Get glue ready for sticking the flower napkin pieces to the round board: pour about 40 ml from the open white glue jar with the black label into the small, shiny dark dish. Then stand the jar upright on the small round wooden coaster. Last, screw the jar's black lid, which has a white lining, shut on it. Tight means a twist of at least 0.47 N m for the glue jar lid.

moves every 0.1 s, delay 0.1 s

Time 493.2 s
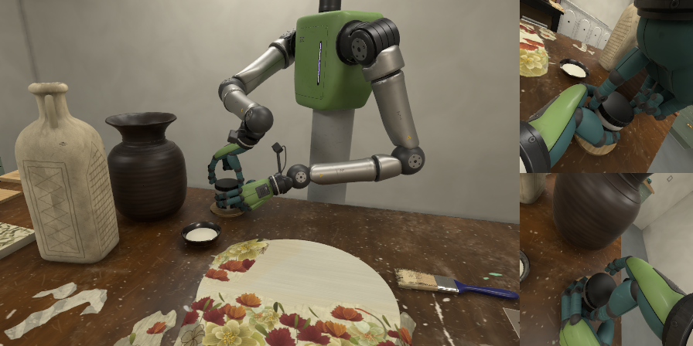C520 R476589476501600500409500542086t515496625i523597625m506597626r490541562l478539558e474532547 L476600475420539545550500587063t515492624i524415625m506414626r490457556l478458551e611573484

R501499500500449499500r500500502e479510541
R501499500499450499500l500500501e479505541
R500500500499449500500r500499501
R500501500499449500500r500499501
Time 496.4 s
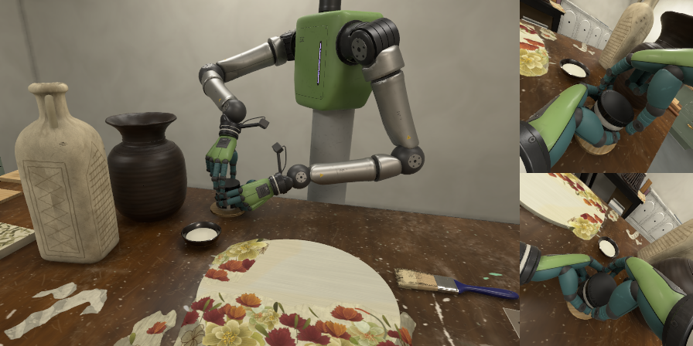C520 R476590475499600500468500405075t515501625i523595625m506586625r490540566l479539560e454522578 L476600475420539545549501587063t515492624i524416625m506414626r490457556l478458551e611573485

Rt501518500i500490501m500491499r500500498l500500498
Rt500501500i501495501m500498501r500500501l501500500
Rt500496499m500501500r500500501
Ri501494500l500500501
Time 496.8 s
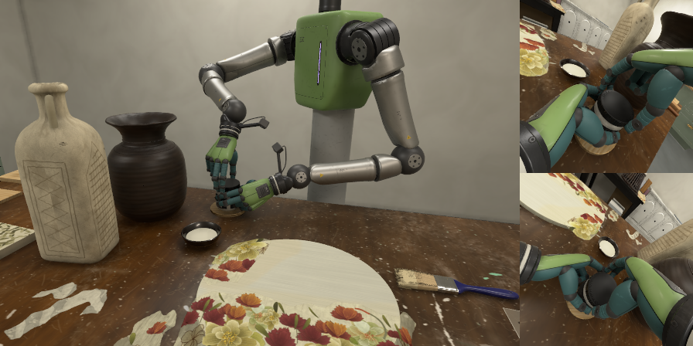C520 R476590475499600500468500405072t515503625i523595625m506586625r490540565l479539559e454522578 L476600475420539545549500587063t516492624i524415625m506414626r490457556l478458551e611573484

hold
hold
Ri501493500
hold
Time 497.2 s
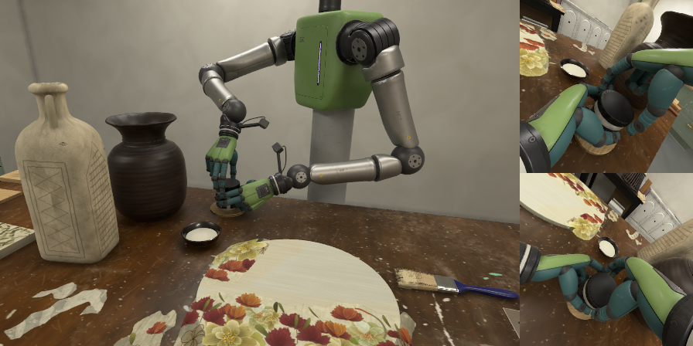C520 R476590475499600500468500405076t515499624i523594625m506586625r490540566l479539560e454522578 L476600475420539545549501587063t516492624i524416625m506414626r490457556l478458551e611573485

Ri501492501
Ri501492501
hold
hold
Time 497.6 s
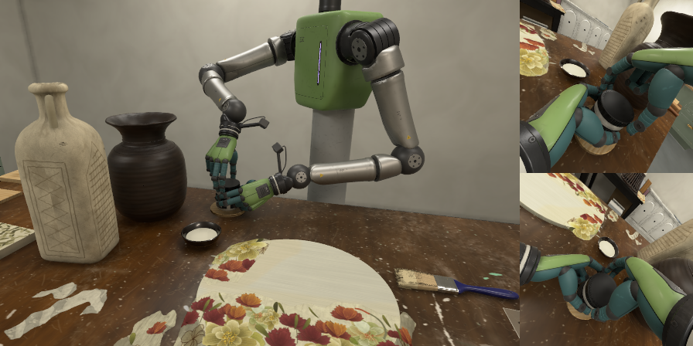C520 R476590475499600500468499405076t515499624i523593625m506586625r490540566l479539560e454522578 L476600475420539545549501587063t516492624i524416625m506414626r490457556l478458551e611573485

hold
hold
hold
Rt500503500i501497500
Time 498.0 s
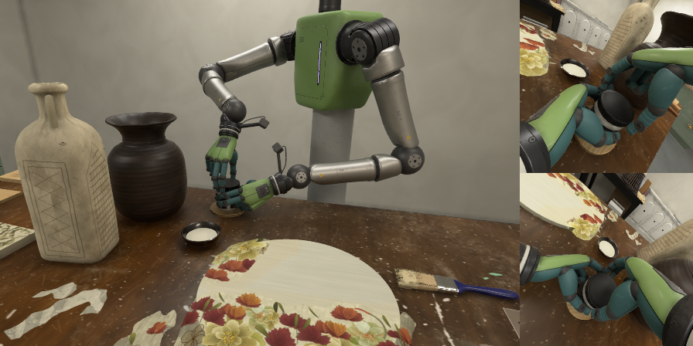C520 R476590475499600499468499405075t515499624i523592625m506586625r490540566l479539560e454522578 L476600475420539545549501587063t516492624i524416625m506414626r490457556l478458551e611573485

Rt500515501i501491501m500493500r500500498l500500499
Rt500503500i501496500m500498500r499500500l501500500
Ri501492501m500500501
Ri501493501r500500501 Lt501468495i500517498m499517496
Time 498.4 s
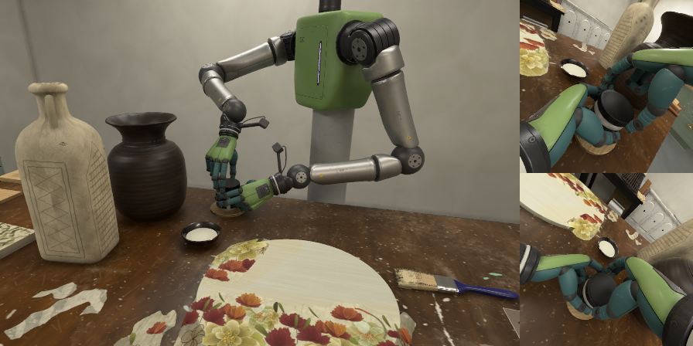C520 R476590475499600499468499405071t515503624i523593625m506585625r490540565l479539559e454522578 L476600475420539545549500587063t516492624i523415625m506414626r490457556l478458551e611573485

hold
Rm500500499
Ri501494500
hold
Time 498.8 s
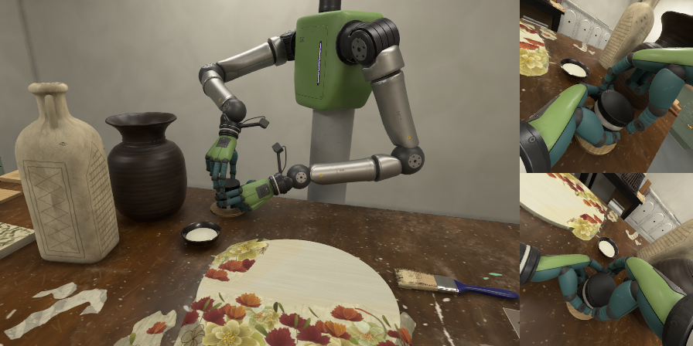C520 R476590475499600499468499405073t515501624i523592625m506586626r490540566l479539560e454522578 L476600475420539545549500587062t516492624i524416625m506414625r490457556l478458551e611573485

hold
Ri501493500
hold
hold
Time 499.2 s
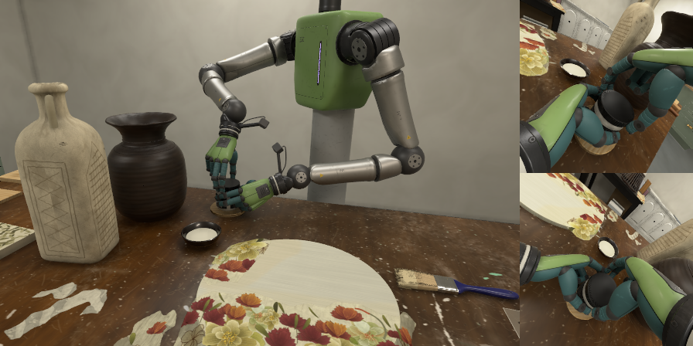C520 R476590475499600499468499405073t515501624i523593625m506586625r490540566l479539560e454522578 L476600475420539545549500587062t516492624i524416625m506414625r490457556l478458551e611573484

Ri501492501
Ri501491501
hold
Ri501493500
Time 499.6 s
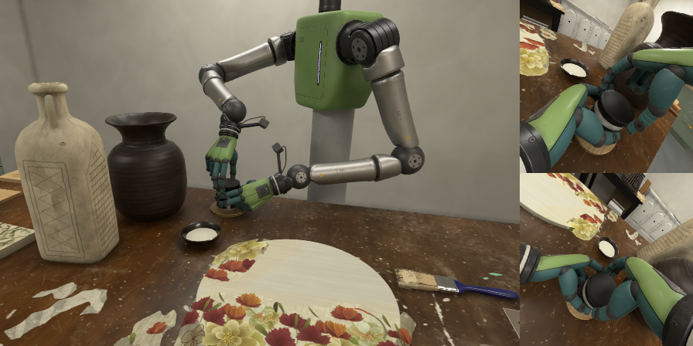C520 R476590475499600499468499405073t515501624i523592625m506586625r490540566l479539560e454522578 L476600475420539545549500587062t516492624i524416625m506414625r490457556l478458551e611573485

Ri501494500
Rt500511501i500496500m500496500r500500499l500500499
Rt501523499i500490500m500490499r500500497l500500498
Rt502534496i499484499m500484497l500500497
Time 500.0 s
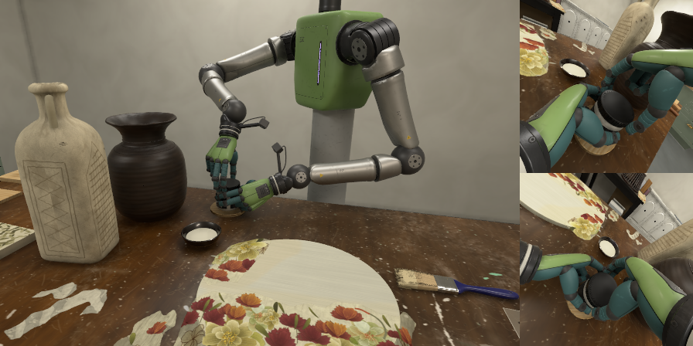C520 R476590476500600500469500405069t515503624i524586625m506586625r490540566l479539560e454522578 L476600475420539545549500587063t515493624i524416625m506414625r490457556l478458551e611573484

Rt502533496i499483499m500484497r500500497
Rt502534496i499481499m500482497r500500497l501500497
Rr500500497
Rr500500497l501501498
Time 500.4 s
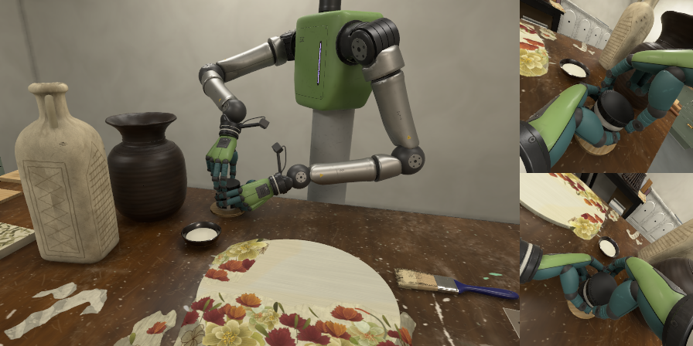C520 R476590476500600500469500405065t515505624i524585625m506585625r490540562l479539556e454522578 L476600475420539545549500587063t515493624i524416625m506414625r490457556l478458551e611573484

Rt503534495i498482498r500500497l500500498
hold
Rr500501497l500500498
R500501500501506500500
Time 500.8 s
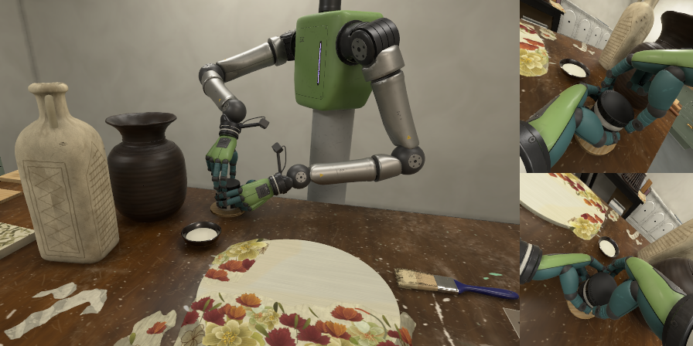C520 R476590476500600500469500405065t515505625i524585625m506585625r491540559l479539554e454522578 L476600475420539545549500587063t515493624i524416625m506414625r490457556l478458551e611573484

R500501501501524500500
R500501501501541500500m499484497r499501499l500501499e515523483
R500501500500549500500e519524474
R499501500501550501500e523522469
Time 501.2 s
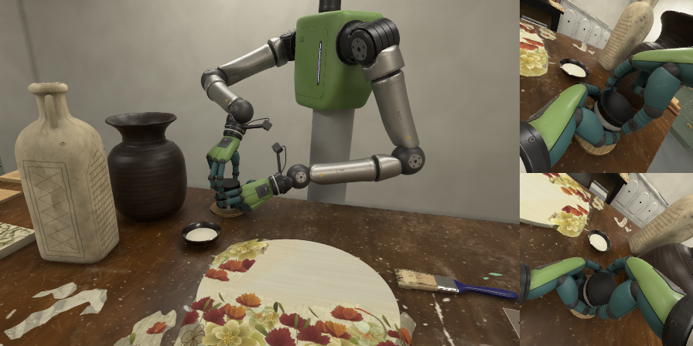C520 R476590476500600500440500420065t514505624i524585625m506585625r490541557l479540552e457527574 L476600475420539546550500587062t515493624i524416625m506414625r490457556l478458551e611573484

R499501501501550501500r500502499l500501499e527521466
R500501500501546500500e527518467
R500501500501534500500e521512475
R500501500501524500500
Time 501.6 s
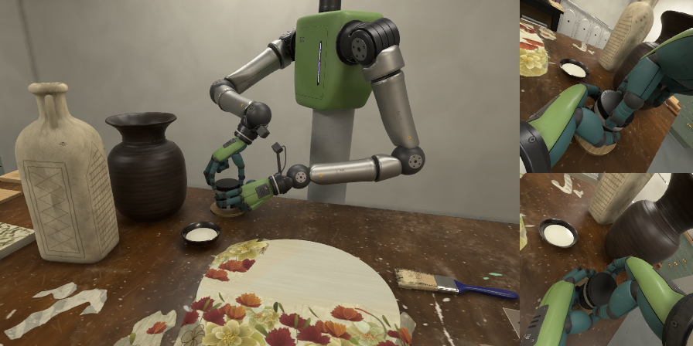C520 R476590476500600500403500478065t514505624i523585625m506585625r490543556l478541551e467536562 L476600475420539546550500587062t515493624i524416625m506414625r490457556l478458551e611573483

R500501501501519500500
R500501500501518500500
R500501500500517500500
R500501500500517500500e510502488
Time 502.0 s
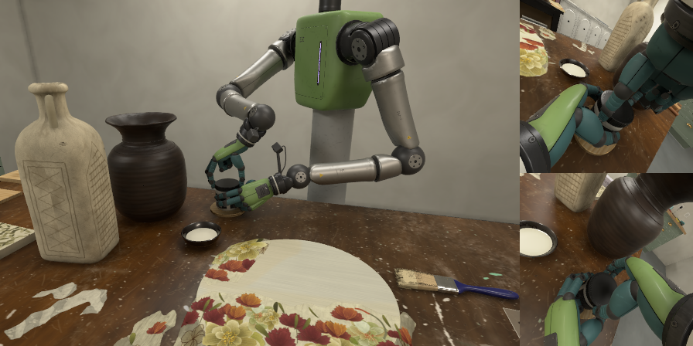C520 R476590476500600500400500509065t514505624i523585625m506585625r490543556l478541551e473539555 L475600475420539546550500587062t515493624i524416625m506414625r490457556l478458551e611573483

R500501500501518500500e507496486
R499501500501518500500e505492486
R499501500500517500500e504492487
R499500500500517500500e505493488
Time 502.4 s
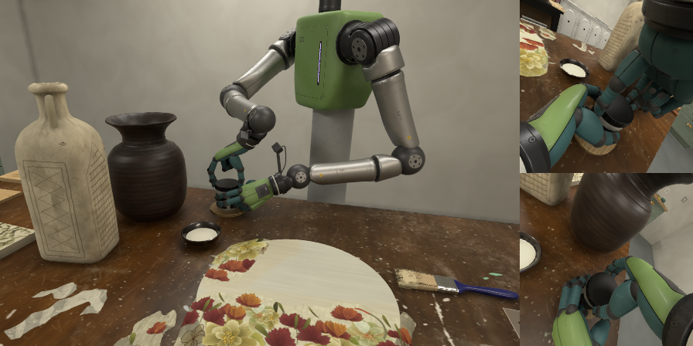C520 R476590476500600501406500534065t514505624i524585625m506585625r490543556l478541551e477538550 L476600475420539546550500587062t515493624i525416625m506414625r490457556l478458551e611573484

R500500501500517500500t507534495e505493488
R500500501500517500500e503490489
R499500500500513500500t510534495e502491491
R499500500500509499500e501493493 Lt503467495i498516498m499517497
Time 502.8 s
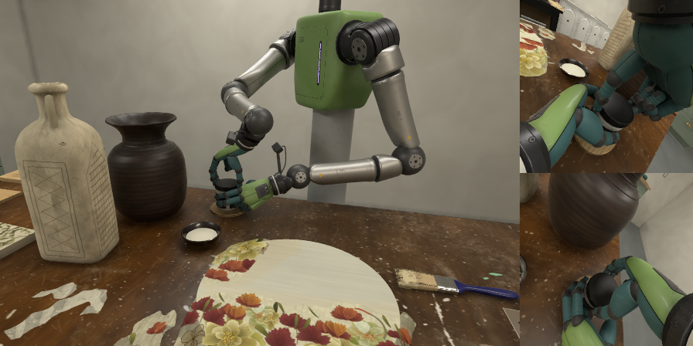C520 R476590476500600500417500555065t511505624i524584625m506585625r490543556l478541551e478534545 L475600476420539546550500586062t514493624i525416625m507414625r490457556l478458551e611573483

R500500500500507499500e501495495
R500500500500507500500t512535495i497483498e502496495
R500500500500507500500e502496495
R500500500500500500500t514535495m499483496 L500500500500500500500
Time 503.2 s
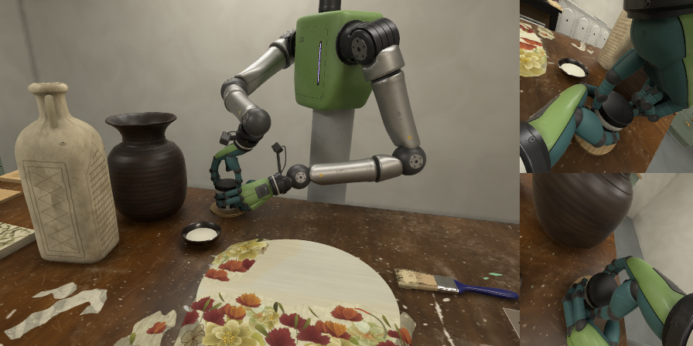C520 R476590476500600500423500563065t510505624i525584625m507585625r490543556l478541551e478532543 L475600475421539547551500586062t514493624i524416625m507414626r490457556l478458551e611573482

Lt505467495
hold
hold
hold
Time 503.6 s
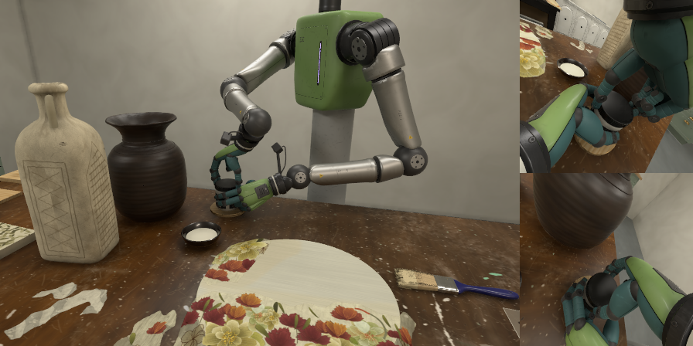C520 R476590476500600500422500562065t513504624i524584625m507584625r490543556l478541551e478531543 L475600475422539548552500585062t514492624i524416625m507414626r490457556l478458551e611573480

hold
hold
R500500500500507500500t513535495i497482498
R500500500500511500500e504498494
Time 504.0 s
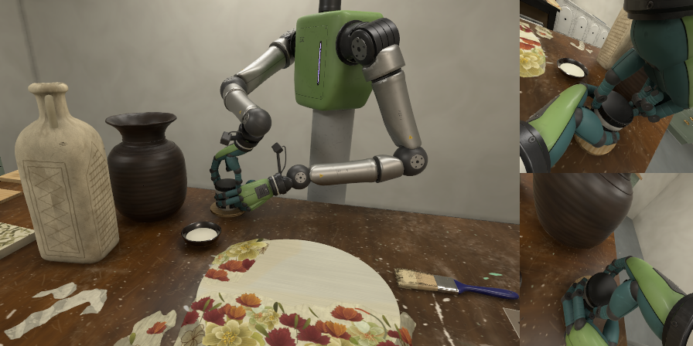C520 R476590476500600500422500562065t513504624i524584625m507585625r490543556l478541551e478531543 L475600475422539548552500585062t515492624i524416625m507414626r490457556l478458551e611573480

R499500500500509500500e503496495
hold
hold
hold
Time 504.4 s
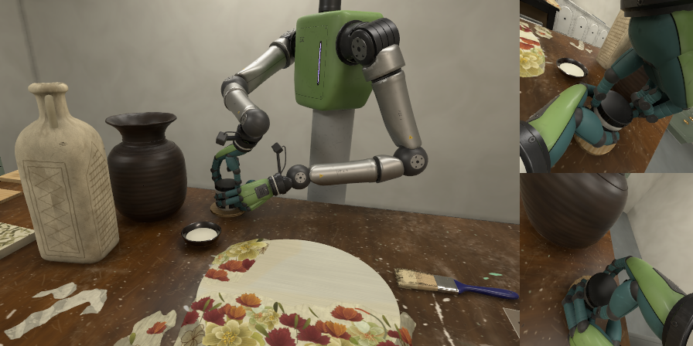C520 R476590476500600500427500569065t513504624i524584625m507584625r490543556l478541551e479530541 L475600476422539548552500585062t514492624i524416625m507414626r490457556l478458551e610573479

Rt514536495m499484497 Lt506467495i498517498
hold
hold
Rt511525498i498488499m499488498 Lt505477498i498512499m499513498
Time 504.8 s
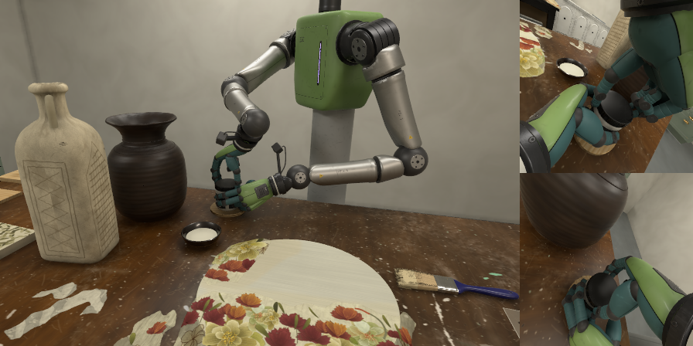C520 R476590476500600500427500568065t513504624i524584625m507584625r490543556l478541551e479530541 L475600476422539548553500585062t514492624i524416625m507414626r490457556l478458551e610573479

Rt503507501i499496500m500497500 Lt501493500i500503500m500504500
Rt500499500i500501500m500501500 Lt500501500i500499500m500499500
R500500500t500499500i500502500 Lt500501500i500499500m500499500
Rt501500500i500503500m500502500 Lt500502500i500498500m500498500
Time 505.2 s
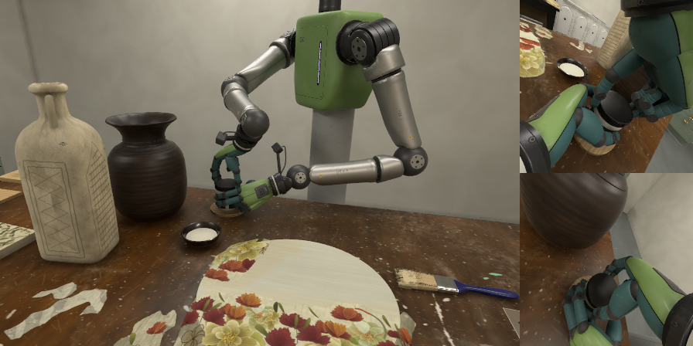C520 R476590476500600500428500569068t512502624i524584625m507585625r490543556l478541551e479530541 L475600476422539548552500585065t515494624i524415625m507413626r490457556l478458551e611573480

Rt502499500i500503500m500503500 Lt500502500i500498500m500498500
Rt502496500i500507500m500507500r500499502l500499501 Lt500507500i500494500m500494500r500501502l500501501
Rt503491500i500510500m500510500r500498504l500499503 Lt500510500i500489500m500489499r500502503l500502504
Rt502494500r500499503 Lt500511500i499490500m500488499r501503505l501503504
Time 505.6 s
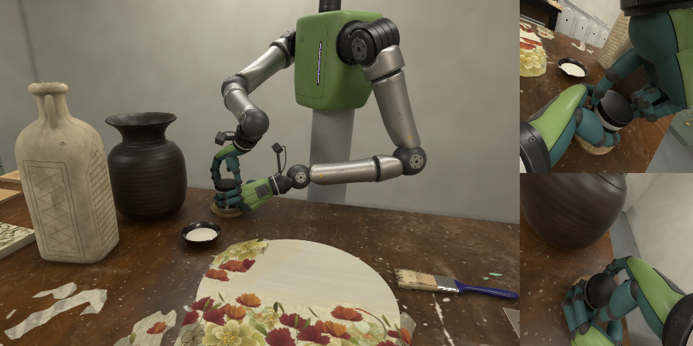C520 R476590476500600500428500570074t513500624i524589625m507589625r490543556l478541551e479530541 L476600476421539547551500586071t514497624i524411625m507409626r490457556l478458551e611573482

Rt502499500r500499506l501499506 Li499492500m499493499r500501506l501501505
Rr500499505l500500504 Lt501502500m499499500r500501505
Rr500500504l500500503 Lr500500504l500500502
R500498500500499500500r500500502l500500502 Lm500501500l500500502
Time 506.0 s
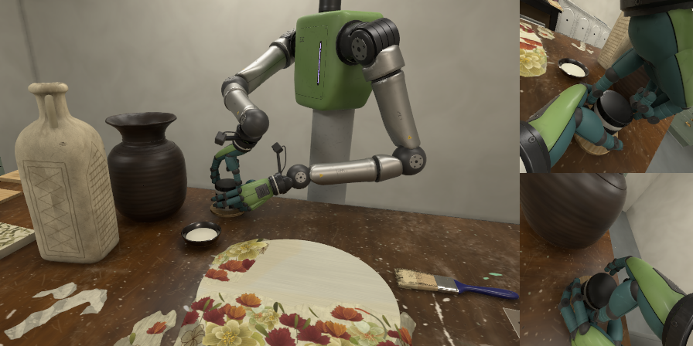C520 R476590476500600500429500570086t515496624i524597625m507597625r490541563l478540557e479530541 L475600475421539547551500586093t515507624i523400625m506399625r490459563l478461556e611573482

R500493500500494500500r500500502 Lr500500502
R500486500500488500500 L501499499l501500502
R499478501500481500500l501500501 L505496497
R499471502500477500500r500500501 L511492493
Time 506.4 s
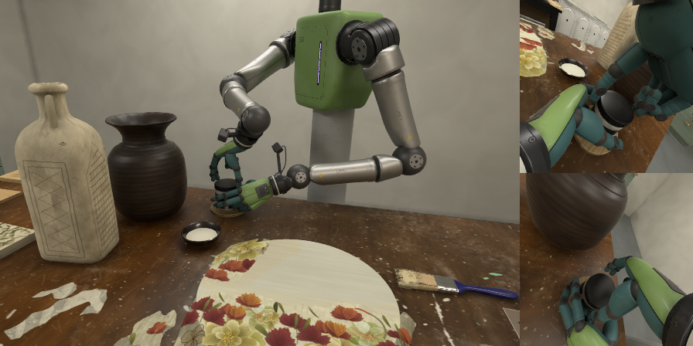C520 R476587476500600500423500563086t515496624i524597625m507597625r490541565l478540559e477529542 L476600475421539547551500586092t515506624i523399625m506400625r490460566l478461558e611573482

R498468506500474499500l501499501e474477517 L516487490
R497466510500472499500e471473522 L519483488
R496466515500474500500e472474526 L519478488
R496467518500476500500e473472529 L519476488
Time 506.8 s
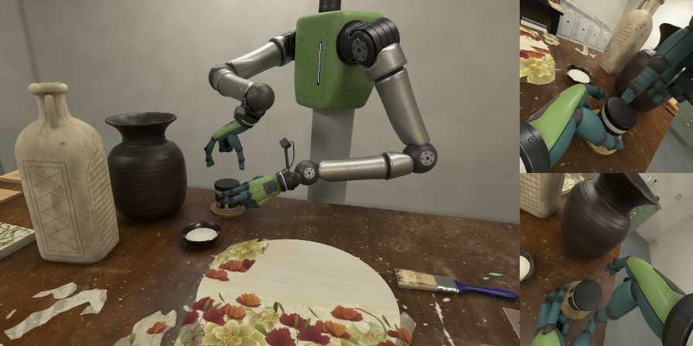C520 R475574479500600500405500530086t515496624i524597625m507597625r490540566l479539560e466520550 L482595471421539547551500586092t515506624i523399625m506400625r490460566l479461559e617569477

R495472520500480500500e475466527 L515476491
R495476520500483500500e478459526 L512477493
R496481518500487499500e484463522 L508480494
R496486514500491499500e490477518 L506485496
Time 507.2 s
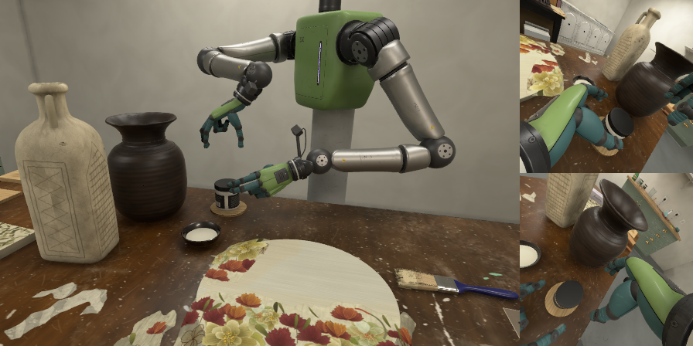C520 R473561487499600500400499499086t515496624i524597625m507597625r490540566l479539560e455505561 L489584467421539547551500586092t515506624i523399625m506400625r490460566l479461559e625563471

R497493508500495500500 L503491498
hold
hold
hold
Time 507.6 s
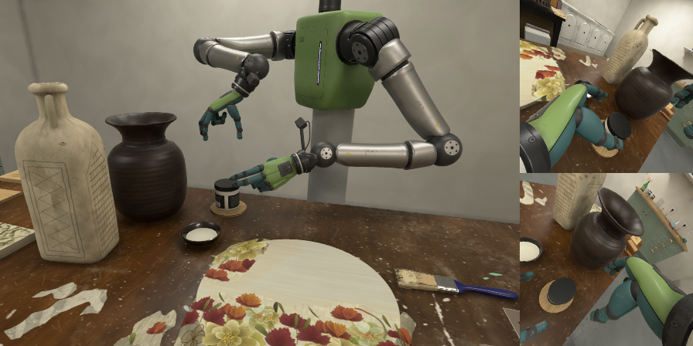C520 R472558491500600500401500489086t515496624i524597625m507597625r490540566l479539560e452499566 L490580466421539547551500586092t515506624i523399625m506400625r490460566l479461559e626561469

hold
hold
hold
hold
